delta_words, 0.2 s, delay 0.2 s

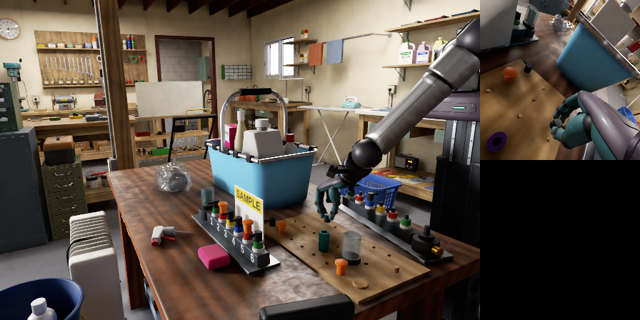R 258 391 925, 0 100 0, -54 0 84, 12, tips 15 33 124, 23 60 125, 6 60 125, -10 40 63, -21 39 57. Base. Camera 435, -1 22 97, 100 3 0

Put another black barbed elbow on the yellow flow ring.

R right 47 up 69 away 1 cw 7 close 12t501506498i500496499m500496499r500500496l500500497 B500500500
